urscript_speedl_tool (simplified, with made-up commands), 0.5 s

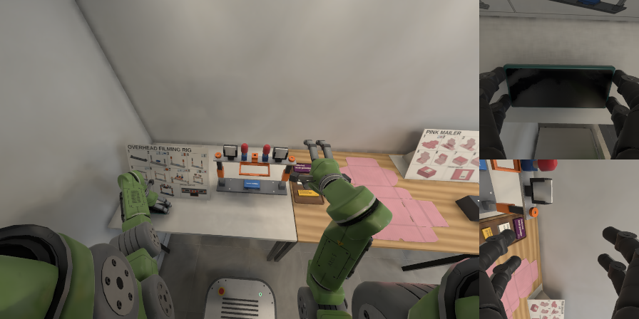R 223 417 337, 6 50 86, 0 -87 50, 100, tips 19 -58 146, 18 58 147, -18 57 147, -18 -58 147. L -428 826 361, 0 100 1, 100 0 -6, 119, tips 18 67 147, 18 -67 147, -18 -67 147, -18 67 147. Base. Camera 1668, 0 77 64, 100 0 0

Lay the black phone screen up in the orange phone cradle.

right: speedl(in_tool([0.001, 0.000, 0.000, 0.00, 0.00, 0.00]), a=5)
right: rq_move(53)
right: set_thumb([0.000, 0.000, 0.000])
right: set_index([0.000, 0.000, 0.000])
right: set_middle([0.000, 0.000, 0.000])
right: set_ring([0.000, 0.000, 0.000])
left: speedl(in_tool([0.015, 0.057, -0.047, 0.00, 0.00, 0.00]), a=5)
left: rq_move(45)
left: set_thumb([0.000, 0.002, 0.000])
left: set_index([0.000, -0.002, 0.001])
left: set_middle([0.000, -0.004, 0.001])
left: set_ring([0.000, 0.004, 0.001])
set_base([0.000, 0.000, 0.000])
